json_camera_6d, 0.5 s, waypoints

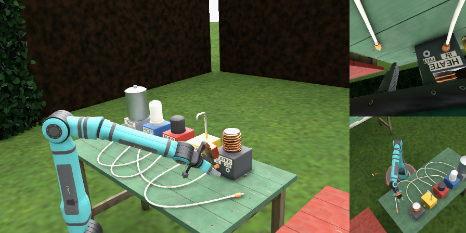R 190 263 1518, 69 47 56, -50 -26 83, 40. Camera 882, -7 -94 -33
{"arm": {"position": [0.190, 0.263, 1.518], "rotation": [-0.534, 0.844, -0.052, -0.496, -0.263, 0.828], "gripper": 0.040}}

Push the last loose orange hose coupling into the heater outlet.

{"arm": {"position": [0.225, 0.305, 1.442], "rotation": [-0.553, 0.833, -0.019, -0.434, -0.268, 0.860], "gripper": 0.040}}
